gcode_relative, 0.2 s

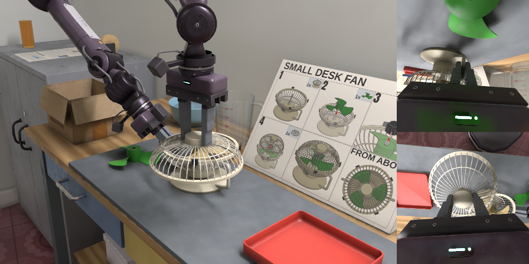R 454 -169 195, 0 0 -100, -39 92 0, 42. L 514 72 62, 50 -51 -70, 70 71 -1, 8. Base. Camera 141 -818 483, 41 84 -36, 90 -44 0

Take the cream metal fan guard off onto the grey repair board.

T1 G91 G1 X-12.9 Y-24.5 Z-28.9 A0.0 B0.0 C0.0 S31.7
T2 G91 G1 X-0.1 Y-0.5 Z0.1 A0.0 B0.0 C0.0 S0.0
